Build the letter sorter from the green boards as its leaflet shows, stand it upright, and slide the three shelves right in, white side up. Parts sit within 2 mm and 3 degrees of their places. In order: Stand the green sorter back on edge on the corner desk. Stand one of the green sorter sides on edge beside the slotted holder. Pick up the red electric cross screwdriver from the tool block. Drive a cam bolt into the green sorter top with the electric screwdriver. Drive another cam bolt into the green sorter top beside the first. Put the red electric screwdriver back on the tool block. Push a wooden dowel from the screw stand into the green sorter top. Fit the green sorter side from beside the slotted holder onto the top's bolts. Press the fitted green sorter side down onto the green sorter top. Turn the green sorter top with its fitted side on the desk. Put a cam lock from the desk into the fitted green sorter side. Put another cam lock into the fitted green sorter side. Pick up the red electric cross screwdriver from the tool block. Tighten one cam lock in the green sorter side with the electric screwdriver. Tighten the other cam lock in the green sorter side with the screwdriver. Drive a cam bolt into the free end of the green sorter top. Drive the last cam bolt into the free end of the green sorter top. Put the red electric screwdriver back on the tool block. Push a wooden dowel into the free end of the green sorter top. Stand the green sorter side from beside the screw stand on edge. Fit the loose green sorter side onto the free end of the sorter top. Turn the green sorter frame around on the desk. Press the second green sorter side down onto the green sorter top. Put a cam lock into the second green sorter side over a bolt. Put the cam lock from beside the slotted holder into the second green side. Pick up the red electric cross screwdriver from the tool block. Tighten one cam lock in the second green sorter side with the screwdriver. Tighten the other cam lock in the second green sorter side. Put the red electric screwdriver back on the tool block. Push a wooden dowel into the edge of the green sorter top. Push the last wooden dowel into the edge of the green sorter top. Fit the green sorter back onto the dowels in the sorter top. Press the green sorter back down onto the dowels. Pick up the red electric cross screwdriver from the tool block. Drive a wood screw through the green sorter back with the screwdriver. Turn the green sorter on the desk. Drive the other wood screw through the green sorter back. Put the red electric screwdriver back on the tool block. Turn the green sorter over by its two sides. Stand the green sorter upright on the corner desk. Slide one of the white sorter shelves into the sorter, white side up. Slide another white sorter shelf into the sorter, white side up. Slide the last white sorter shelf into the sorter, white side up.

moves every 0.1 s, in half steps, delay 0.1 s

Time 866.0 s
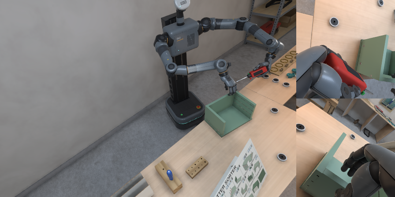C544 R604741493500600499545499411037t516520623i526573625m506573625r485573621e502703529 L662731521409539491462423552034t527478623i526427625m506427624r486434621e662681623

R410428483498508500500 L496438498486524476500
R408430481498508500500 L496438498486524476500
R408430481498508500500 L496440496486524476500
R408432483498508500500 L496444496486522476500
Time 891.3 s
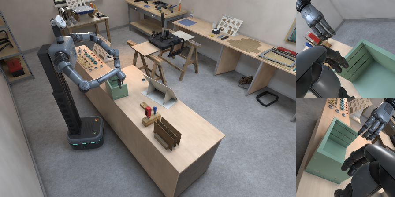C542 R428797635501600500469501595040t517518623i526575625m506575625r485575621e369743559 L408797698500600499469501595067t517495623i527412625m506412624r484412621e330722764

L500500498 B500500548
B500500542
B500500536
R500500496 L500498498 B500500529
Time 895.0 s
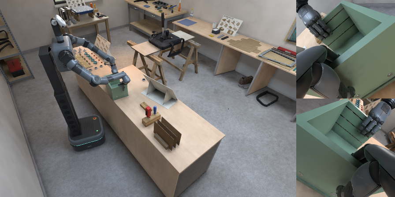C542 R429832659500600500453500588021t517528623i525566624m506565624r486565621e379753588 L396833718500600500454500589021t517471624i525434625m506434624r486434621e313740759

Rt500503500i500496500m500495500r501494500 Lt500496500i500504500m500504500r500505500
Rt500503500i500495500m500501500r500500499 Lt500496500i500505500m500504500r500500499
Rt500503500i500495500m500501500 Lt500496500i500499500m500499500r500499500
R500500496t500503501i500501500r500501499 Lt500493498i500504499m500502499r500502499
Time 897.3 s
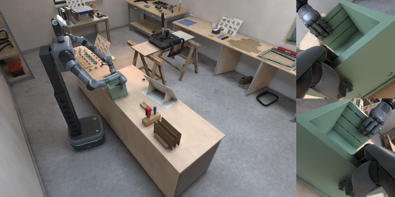C542 R424827656517598508453500588009t516536623i525562625m506562624r486563621e371754571 L391828715516598510454499589009t516463623i525438624m506438624r486438621e303737764

R456466476516500468500e443492413 L452470475514500468500
R456472476516500468500 L452474475514500470500
R456476476516500468500 L452478475516500470500
R454478473516500470500 L452482475516498468500
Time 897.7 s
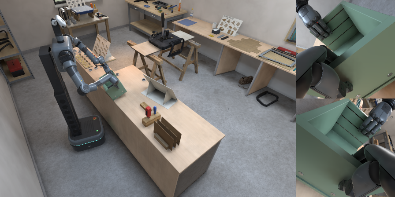C542 R415821651539590520453500588009t516536623i525562625m506562624r486563621e357753554 L382822710538590520454500589009t516464623i525438624m506438624r486438621e282744762

R450478473516500468500 L450482473516498468500
R450474473516500468500 L448478473518500468500
R450470475516500468500 L448474477518500468500
R458468484514500470500 L458470486516498470500
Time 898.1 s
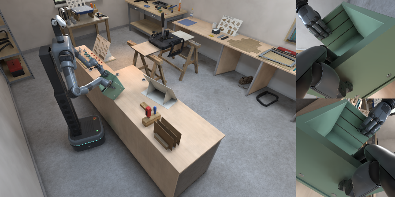C542 R406817647556577530453500588009t516536623i525562625m506562624r486563621e345750545 L373818705556577529454500589009t517464623i525438625m506438624r486438620e264752753

R472472494512500476500 L472472498514498474500
R506480522508502486500 L504480524
R539492548t509543473m500485493 L537492550504500496500
R559498565500500500500 L557496569
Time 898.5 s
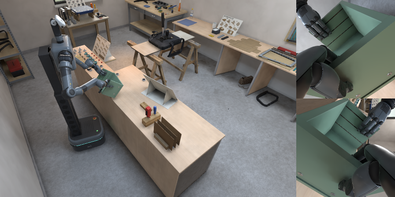C542 R403812648566566536453500588009t516536623i525562625m506563624r486563621e335750541 L370813707566566535454499589009t517463623i525438625m506438624r486438621e250754742

R563498571e547544563 L561498573
R557496567 L555496569t508459475i498528486
R551492561 L549492565500498498500
R551490561 L549490565
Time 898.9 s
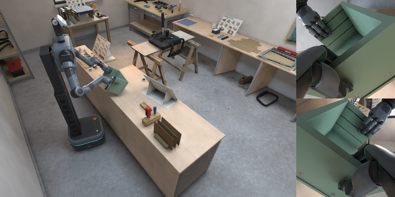C542 R417813664566566536452500588009t517536623i525562625m506562624r486563621e345759554 L384814722566566535454499589009t517463623i525438625m506438624r486438621e261751752

R553494563 L553492567
R555498565 L555496567
R549500559502500498500 L551500561500498498500
R526510534506500488500 L528510538506498488500
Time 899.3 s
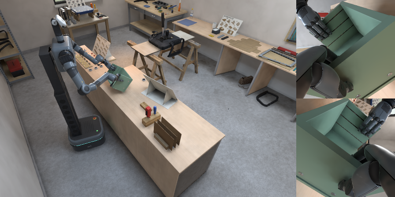C542 R430813679566565536452500588009t517536623i525562625m506562624r486563621e359763571 L397815737567565536453499588009t517464623i525438624m506438624r486438621e275747759

R502522510512502476500 L502520512512500476500
R488528496516502470500 L488528498516500470500
R486528494518500468500 L488528496516498468500
R494528498518500468500 L494526500516498468500
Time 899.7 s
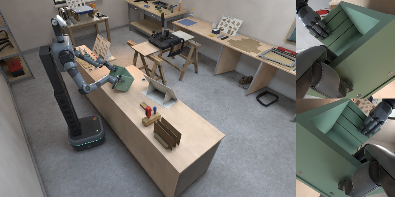C542 R430819680578546542452500588009t517536623i525562625m506562624r486563621e356765572 L397820739578546541454499589009t517464623i525438624m506438624r486438621e268762742

R500528502516500470500 L498532504516498468500
R506536504514500470500e528492512 L506538506516498470500
R512542506514502470500e534494528 L510546508516498472500
R518540508516502470500e530502544 L516544510516498470500
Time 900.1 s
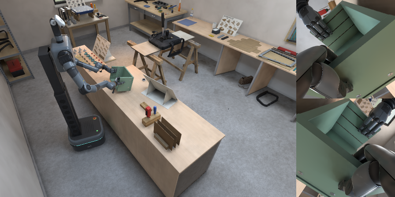C542 R430824681586521546452500588009t516536623i525561624m506562624r486562620e360763574 L397825739586521546453499589009t517464623i525438624m506438624r486438620e269772721

R514540506514500472500 L514542508514498472500
R510532504512500478500 L510534506510498478500
R508520504508502486500 L508524506506498484500
R504512502504502492500 L506514504
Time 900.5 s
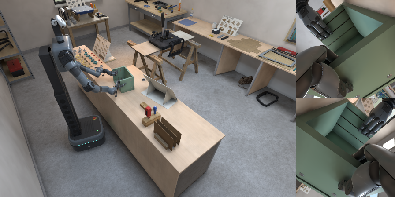C542 R433829682588501548452500588009t516536623i525561624m506562624r486562620e363765586 L400830740588499547453500588009t516464623i525439624m506438624r486438620e280776714

L504512504500500502500
hold
hold
R504500502500500500500 L504500502500500500500
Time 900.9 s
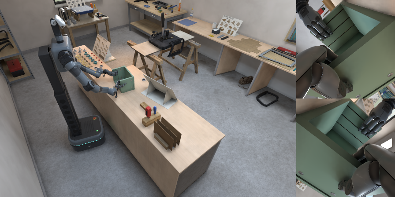C542 R433829682588499547453500588009t516536623i525561624m506562624r486562620e363765587 L400830740588499547453499588009t516464623i525439624m506438624r486438621e281776714

hold
hold
hold
hold
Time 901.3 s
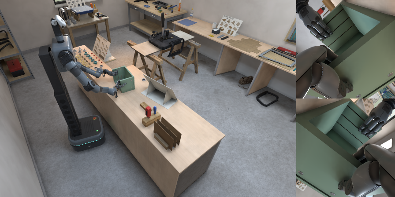C542 R433829682588498548452501588009t516536623i525561624m506562624r486562620e363765586 L400830741588498547453499588009t517464623i525438624m506438624r486438621e280776714

R500498500500500500500 L500498500500500500500
hold
hold
hold
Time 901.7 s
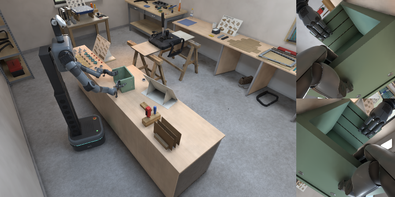C542 R433829682588499548452501588009t517536623i525562624m506562624r486562620e363765586 L400830741588498547453499588009t517464623i525438624m506438624r486438621e280776714

R500500500t507536481i498477490m500488495r500494498 L500500500t507465482i498522491m500512495r500506498
Rt503515495i499491497m500495498r500498499 Lt502486495i499509497m500505498r500502499
Rt500499500i500501500m500501500r500501500 Lt500501500i500499500m500499500r500499500
Rt500499500i500501500 Lt500501500i500499500m500499500r500499500
Rt500499500i500502500m500502500r500502500 Lt500501500i500498500m500498500r500498500
Rt500499500i500502500m500502500r500502500 Lt500501500i500498500m500498500r500498500
